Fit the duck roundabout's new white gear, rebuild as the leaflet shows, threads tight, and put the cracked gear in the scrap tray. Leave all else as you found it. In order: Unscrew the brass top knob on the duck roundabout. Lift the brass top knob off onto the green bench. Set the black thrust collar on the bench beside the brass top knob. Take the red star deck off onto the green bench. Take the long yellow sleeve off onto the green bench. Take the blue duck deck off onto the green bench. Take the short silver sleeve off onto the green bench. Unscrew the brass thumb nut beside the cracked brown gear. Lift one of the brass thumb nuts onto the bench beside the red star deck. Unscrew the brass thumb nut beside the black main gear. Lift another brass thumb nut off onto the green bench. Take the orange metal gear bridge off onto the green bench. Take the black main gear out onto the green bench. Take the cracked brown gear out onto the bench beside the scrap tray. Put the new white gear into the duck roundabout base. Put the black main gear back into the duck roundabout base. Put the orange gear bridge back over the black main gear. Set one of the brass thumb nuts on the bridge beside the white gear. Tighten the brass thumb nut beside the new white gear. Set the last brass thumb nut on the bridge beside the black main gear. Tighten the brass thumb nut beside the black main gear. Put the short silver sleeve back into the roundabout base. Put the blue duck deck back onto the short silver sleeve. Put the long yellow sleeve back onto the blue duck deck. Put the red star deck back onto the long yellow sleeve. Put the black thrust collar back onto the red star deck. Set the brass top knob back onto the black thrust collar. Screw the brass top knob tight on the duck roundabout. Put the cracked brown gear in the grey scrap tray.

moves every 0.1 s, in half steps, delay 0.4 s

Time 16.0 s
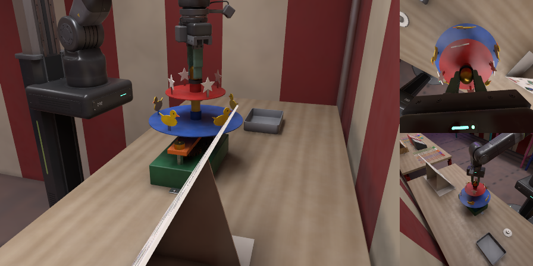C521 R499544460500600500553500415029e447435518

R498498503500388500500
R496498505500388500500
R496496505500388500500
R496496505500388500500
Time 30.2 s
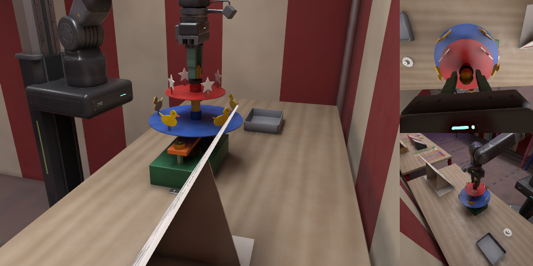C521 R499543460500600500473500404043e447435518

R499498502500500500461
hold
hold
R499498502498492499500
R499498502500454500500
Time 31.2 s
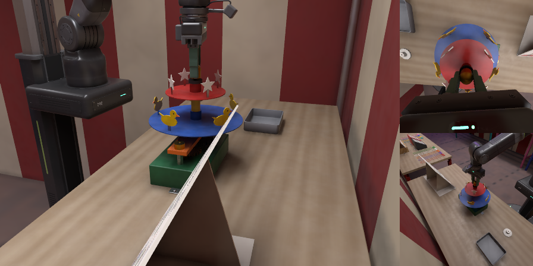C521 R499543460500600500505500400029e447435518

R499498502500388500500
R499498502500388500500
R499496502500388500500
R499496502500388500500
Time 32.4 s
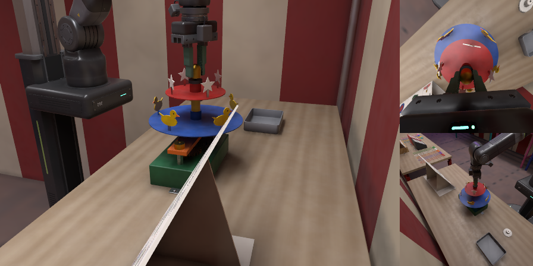C521 R499543460500600500559500581029e447435518

R499494502500388500500
R499494502500388500500
R499494502500390500500
R499494502500390500500
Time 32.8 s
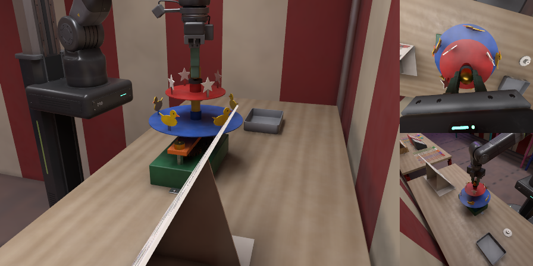C521 R499543460500600500481500598029e447435518

R499494502500388500500
R499494502500388500500
R499494502500388500500
R499494502500388500500
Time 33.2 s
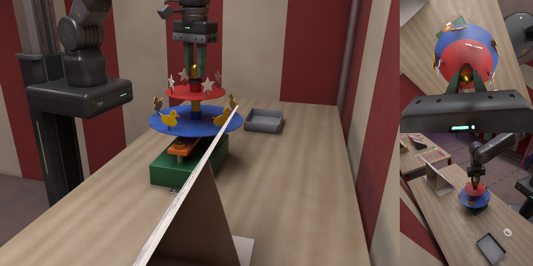C521 R499543460500600500416500554029e447435518

R499494502500388500500
R499492502500396500500
R499492502500434500500
hold
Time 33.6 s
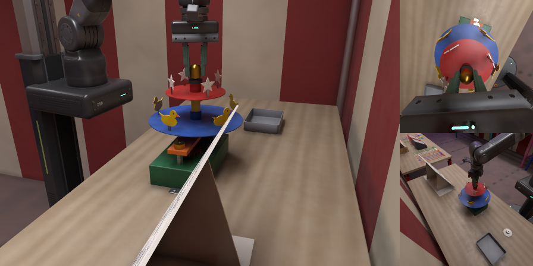C521 R499543460500600500403500474029e447435518

R499494502498496499500
hold
hold
R499494502500500500514
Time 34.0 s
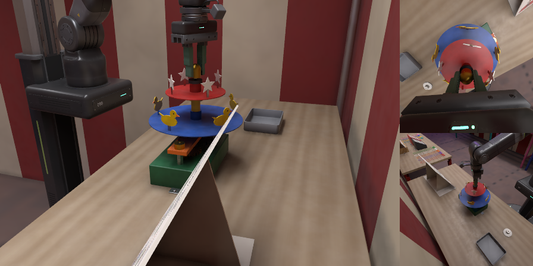C521 R499543460500600500427500431029e447435518

hold
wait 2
R498498503500508500500
R498500503500546500500
R499500502500586500500
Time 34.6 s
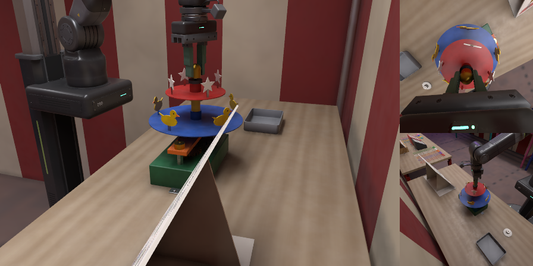C521 R499543460500600500428500431037e446434519

R499500502500606500500
R499500502500610500500
R498498503500612500500
R497498500500612500500
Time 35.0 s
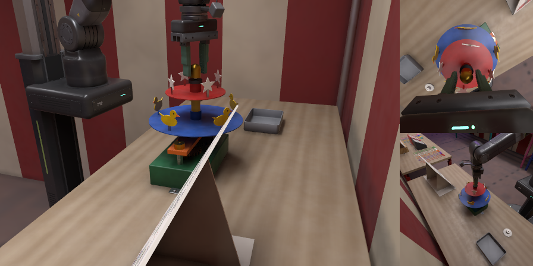C521 R499542460500600500414500449043e446434519

R497498500500612500500
R499500502500612500500
R499500502500612500500
R499500502500612500500
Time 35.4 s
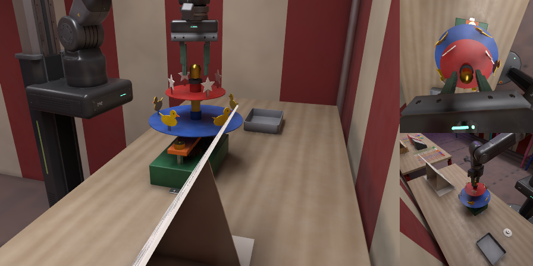C521 R499543460500600500404500527043e446434519

R499498502500612500500
R499498502500610500500
R499498502500610500500
R499500502500612500500
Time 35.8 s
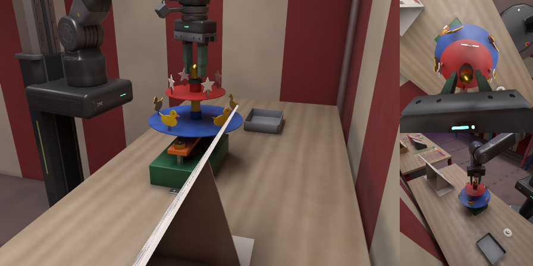C521 R499543460500600500455500589043e446435519

R499500502498612499500
R499500502498612499500
R498498503500612500500
R498498503501612498500
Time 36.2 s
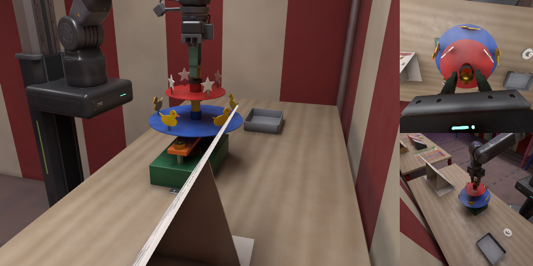C521 R499543460500600500534500594043e447435518

R499498502501610498500
R499498502500610500500
R499500502500612500500
R499500502498612499500
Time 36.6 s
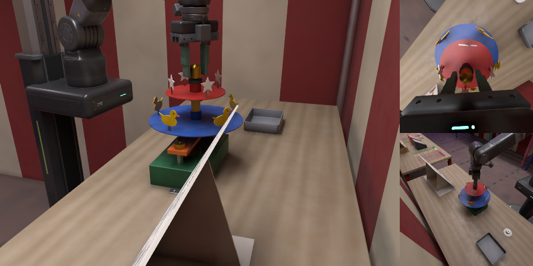C521 R499543460500600500592500539043e447435519

R497498500500612500500
R499498502500612500500
R499500502500612500500
R499500502498610499500
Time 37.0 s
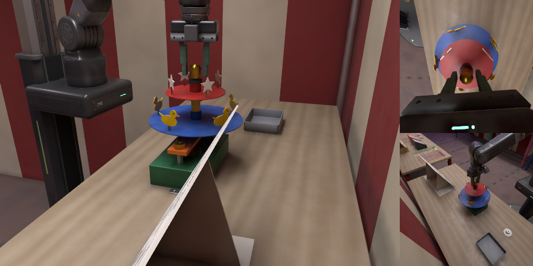C521 R499543460500600500591500459043e447435519

R499498502498610499500
R499498502500604500500
R499498502500566500500
R499500502500526500500
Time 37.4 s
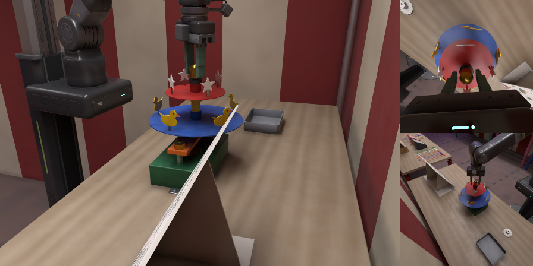C521 R499543460500600500532500405043e447435518

hold
hold
R499498502500498500460
R499498502500498500460
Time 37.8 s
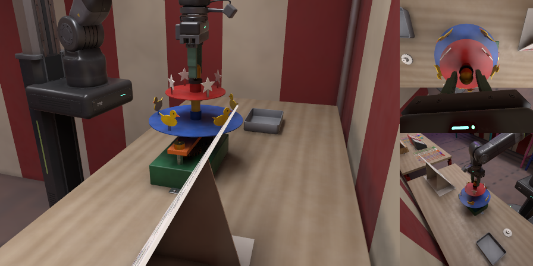C521 R499543460500600500474500404043e447435518

R499498502500500500460
hold
R497498500500500500468
hold
R499498502498492499500
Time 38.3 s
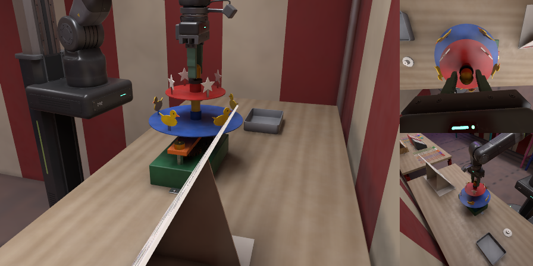C521 R499543460500600500474500404042e447435518

R498498503498456499500
R498498503500418500500
R498498503500398500500
R496498502500394500500
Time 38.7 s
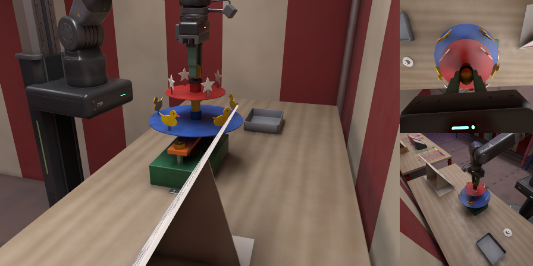C521 R499543460500600500475500403029e447435518

R497496500500394500500
R497496500500394500500
R499496502500394500500
R499496502500394500500
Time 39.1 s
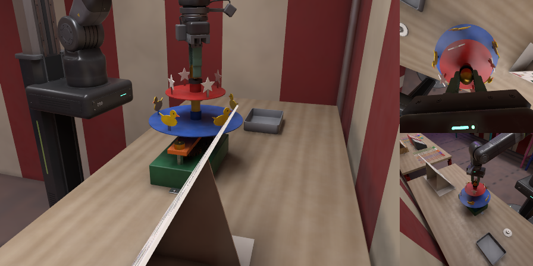C521 R499543460500600500541500409029e446435518

R499496502500394500500
R499496502500394500500
R499496502500394500500
R499496502500394500500
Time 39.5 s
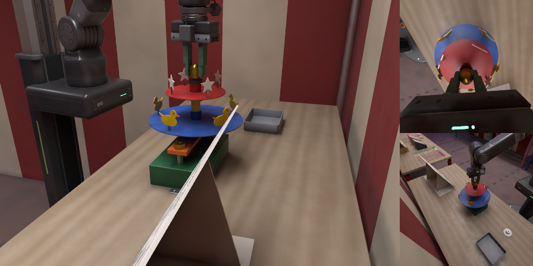C521 R499543460500600500593500464029e447435518

R499496502500394500500
R499494502500394500500
R499494502500394500500
R499494502498394499500
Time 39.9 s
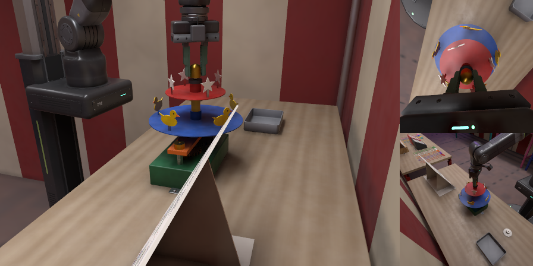C521 R499543460500600500592500540029e447435518

R499494502498392499500
R499494502500392500500
R499494502500394500500
R499494502500394500500
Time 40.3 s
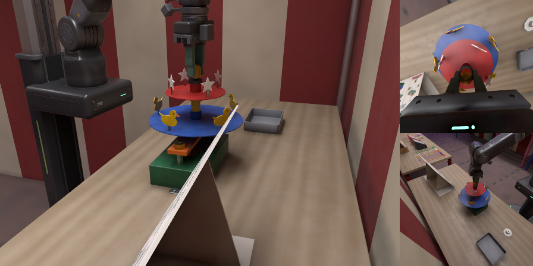C521 R499543460500600500537500593029e446435518

R499494502500394500500
R499494502500394500500
R498494503500394500500
R498498503500402500500
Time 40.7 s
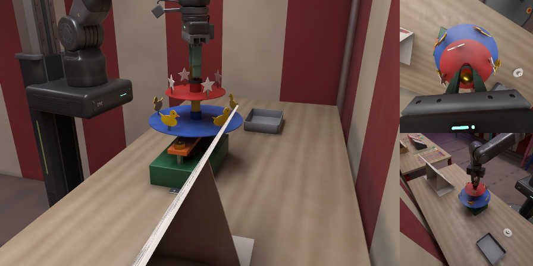C521 R499543460500600500460500592029e446435518

R499498502498438499500
R499498502498476499500
hold
hold
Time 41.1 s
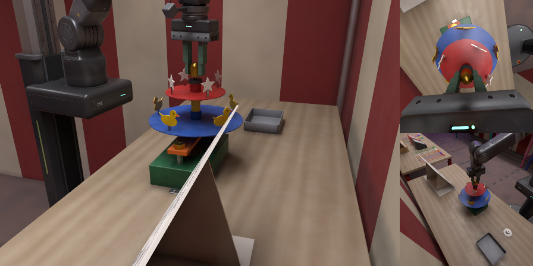C521 R499542460500600500408500539029e446434519

R499486502
R499476502
R499472502
R497476500
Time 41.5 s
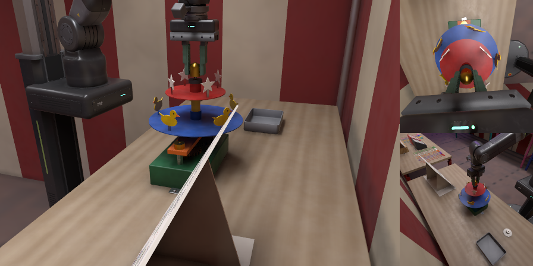C521 R499542460500600500404500529029e446434519

R497486500
R499494502
hold
hold
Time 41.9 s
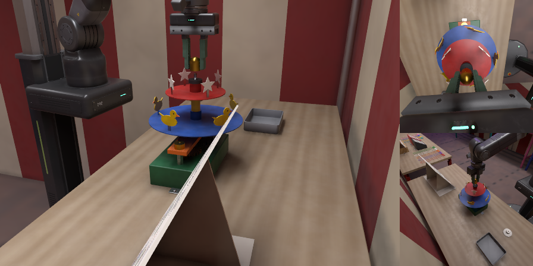C521 R499538460500600500404500529029e444433520

R519494511503500500500
R545490521508498499500
R572488531512498497500
R587488537514498495500
R593496542514500495500
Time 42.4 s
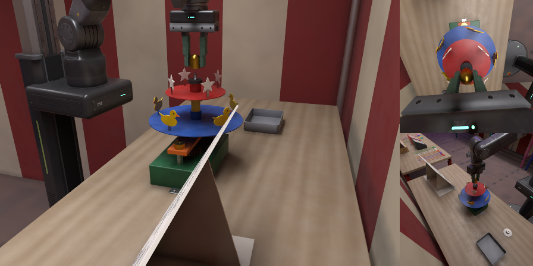C521 R500537461501600500404500529029e445433520

R592510543511504496500
R583536542504508498500
R570560540497512500500
R554578538493514502500
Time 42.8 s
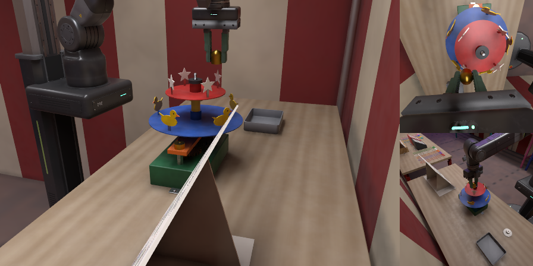C521 R518535468503599510404500528029e454438520

R539586534490514503500
R532590534489512502500
R532592534489508502500
R530592537493502502500
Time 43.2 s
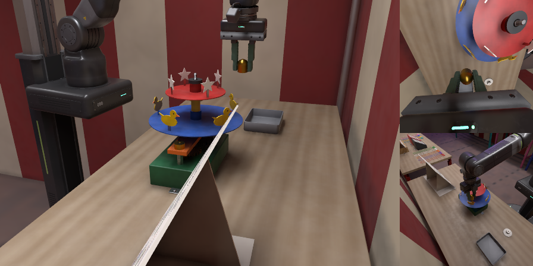C521 R533547476503600509407499536029e466447521

R529592539494496501500
R529590541496492502500
R529588541497488500500
R529588541498486499500
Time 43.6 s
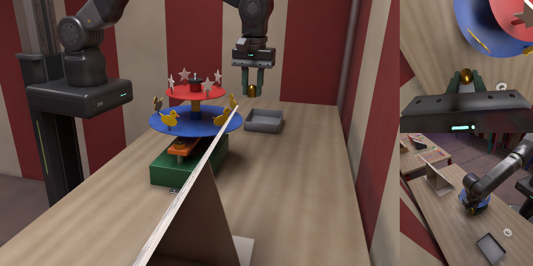C521 R541567483501600503409500541029e476456524

R526586539498486499500
R516576529
R506562515500496500500
R501544506
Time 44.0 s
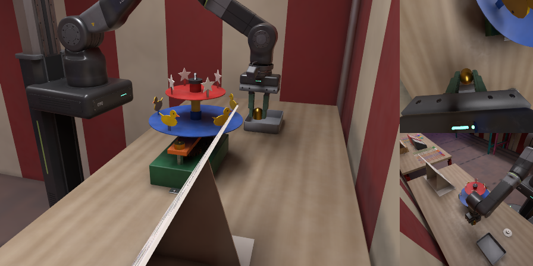C521 R547587492500600500406500534029e486468527

R499530502
R498514499
R498504499
hold
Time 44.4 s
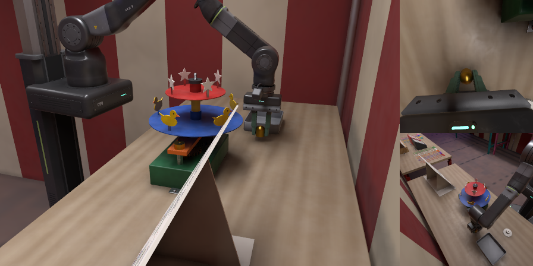C521 R550601496499600500405499530029e492477528

hold
R497498500500500500522
hold
hold
hold
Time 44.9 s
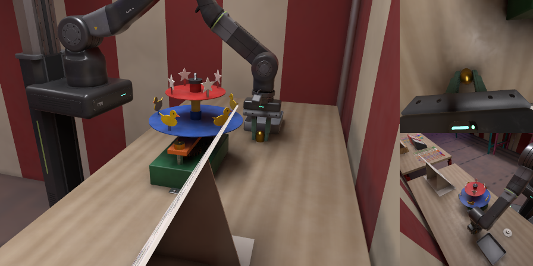C521 R550603496500600500405500530029e493479528

hold
hold
R500496500
R500476500
R497450500
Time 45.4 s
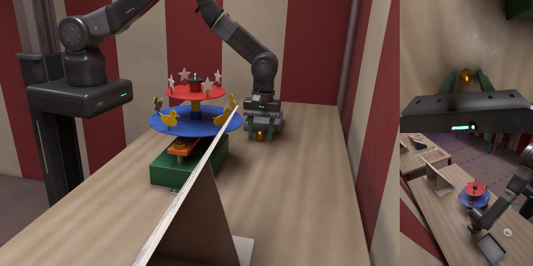C521 R550603496500600500405500530051e493479528

R488426499
R478414496501502498505
R460410493501506498500
R446410490503510500500
R438410486503512500500
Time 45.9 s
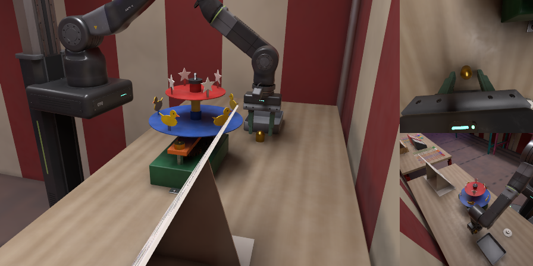C521 R549594496500600500405500530051e490472529

R436412485503512500500
R438412486503508500500
R438412486503504500500
R440410483502500501500
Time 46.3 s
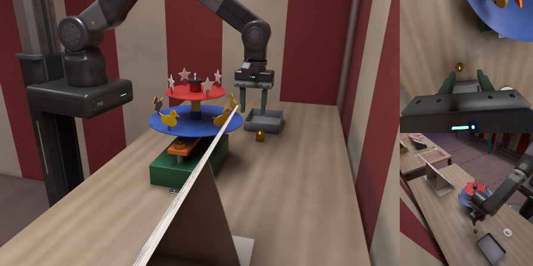C521 R539575494501600501407501536056e478456529

R441410479499496502500
R441412476499490502500
R441414472499484502500
R439424458498484503500
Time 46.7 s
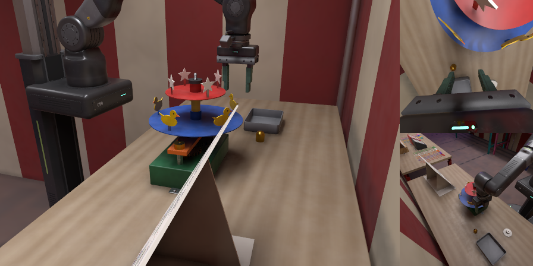C521 R526557491502600503408501539056e463442529

R438440442496488502500
R439466425
R443488416
R450508416499502502500
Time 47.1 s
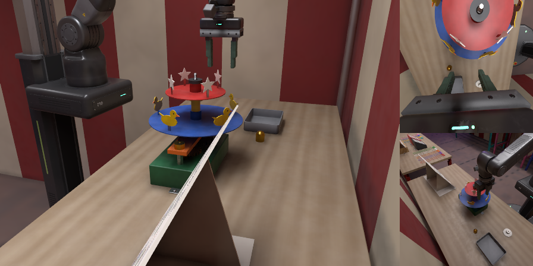C521 R514539484501600502405500530056e450433530

R458518426
R472532454499502502500
R487542480
R495546496
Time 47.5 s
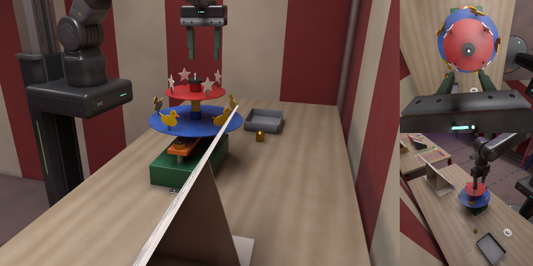C521 R502535467501600501404500528056e445432523

R497540500
R499524502
hold
hold
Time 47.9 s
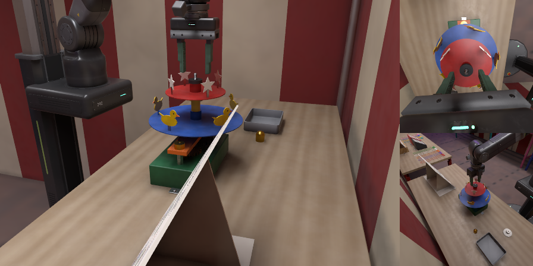C521 R499544460500600501404500529056e447435518

hold
R499498502498500499460
R499498502498500499460
R498498503500500500460
R498498503500500500460
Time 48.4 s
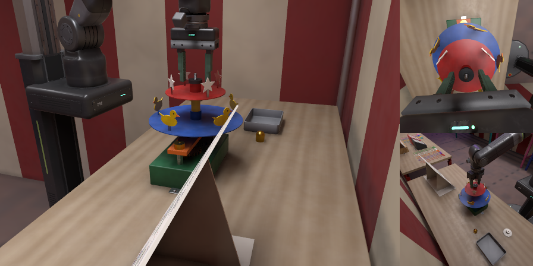C521 R499547460500600500404500529056e448436517

R499498502500500500490
R499498502500500500490
R499496502500500500490
R499490502
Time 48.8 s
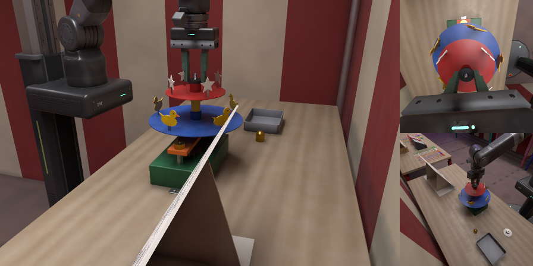C521 R499547460500600500404500529033e448436518

R499480502
R499470502
R499464502
R499460502
R499468502
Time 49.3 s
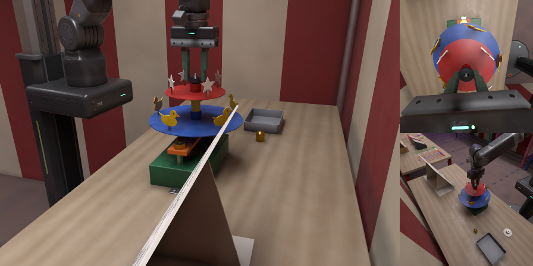C521 R499545460500600500404500529033e447435518

hold
hold
hold
hold
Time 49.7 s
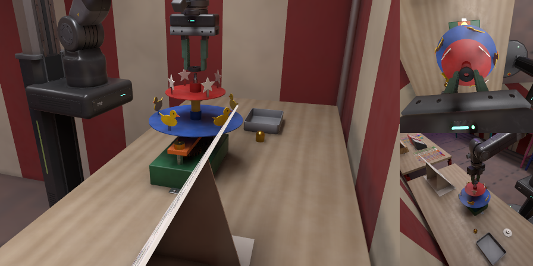C521 R499538460500600500404500529033e445433520

R520494510503500500500
R543492519507500498500
R570490530510498497500
R587488537510498497500
R593492542510498497500
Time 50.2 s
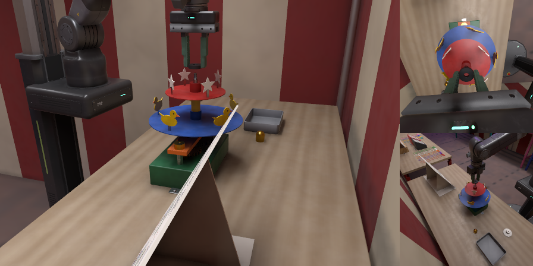C521 R499538460500600500404500529033e445433520

R592502541
R581528535498504499500
R567554530492508501500
R557576524489506502500
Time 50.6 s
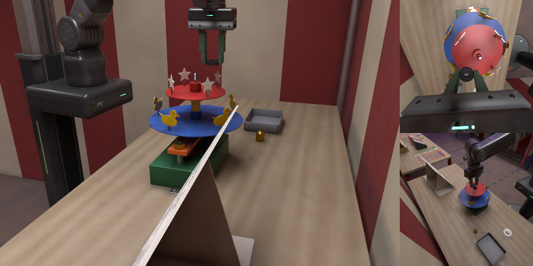C521 R515536467501600506404499528033e454438520

R550586517489504502500
R546592512
R544594508
R542596507498498499500
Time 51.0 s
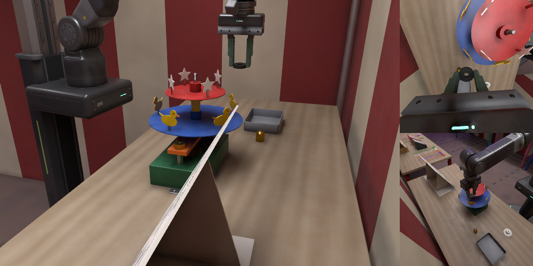C521 R532544474501600504405499531033e466446522

R540594507
R541594508498498499500
R542594507
R542594507500498500500
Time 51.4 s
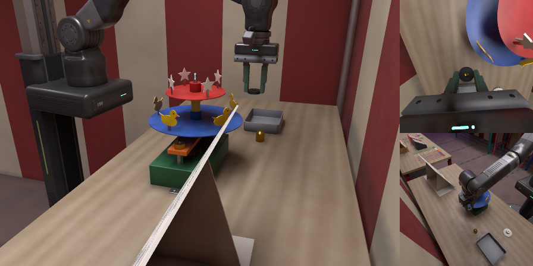C521 R542564476500600501405499532033e478459521

R538592506
R526580505500498497500
R512564504
R503544502
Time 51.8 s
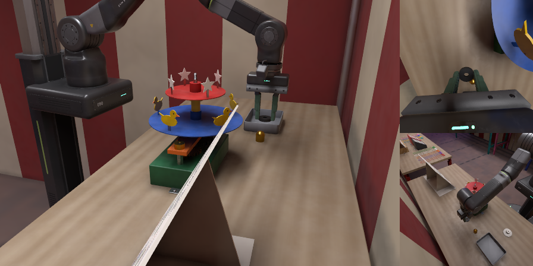C521 R551584477499600500405499531033e488476519

R499532502500500500500
R498516499
hold
hold
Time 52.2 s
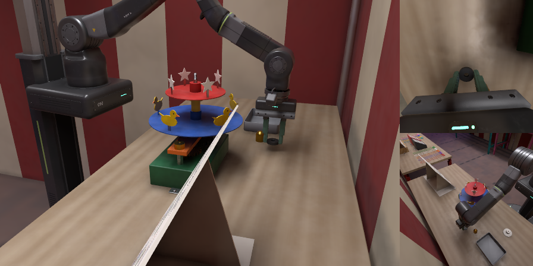C521 R556600478500600500404500530033e493487519

hold
R497498500500500500523
hold
hold
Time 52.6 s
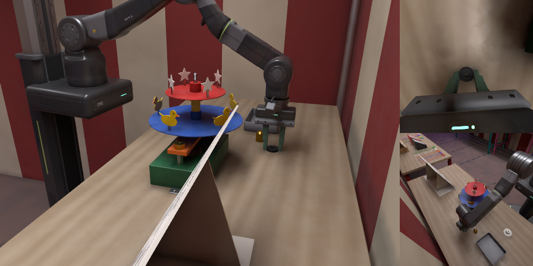C521 R556604478500600500404500530033e494489518

hold
hold
hold
R499486502
R499464502
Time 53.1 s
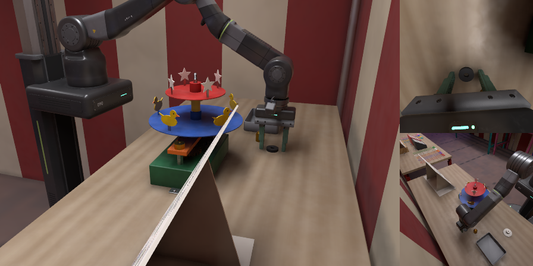C521 R556604478500600500404500530056e494489518

R490440503498498499496
R475422507497498500500
R463408510496496502500
R457404511496496502500
R454406511496496502500
